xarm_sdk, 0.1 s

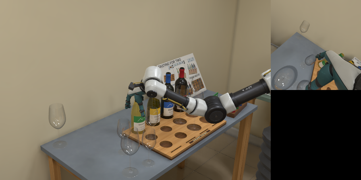R 569 -490 298, 0 0 -100, 31 -95 0, 96, tips 15 -10 124, 23 103 125, 6 103 126, -10 40 66, -21 39 59. Base. Camera 1054 815 989, -32 -86 -39, -94 35 0
arm.set_servo_cartesian([568.8, -490.3, 297.9, -180.0, -0.1, 17.9])
arm.set_gripper_position(850)
arm.move_thumb(15.2, -9.6, 123.7)
arm.move_index(23.4, 103.0, 125.2)
arm.move_middle(6.4, 103.2, 125.7)
arm.move_ring(-9.9, 40.1, 66.1)
arm.move_little(-21.3, 38.9, 59.4)
base.move(0.0, 0.0, 0.0)

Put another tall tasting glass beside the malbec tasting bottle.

arm.set_servo_cartesian([568.4, -491.1, 297.6, -179.9, -0.1, 17.9])
arm.move_thumb(15.2, -9.7, 123.7)
arm.move_index(23.3, 103.0, 125.5)
arm.move_middle(6.4, 103.1, 125.7)
arm.move_ring(-9.9, 40.2, 66.3)
arm.move_little(-21.0, 39.0, 58.6)
base.move(-18.9, -20.3, 4.6)
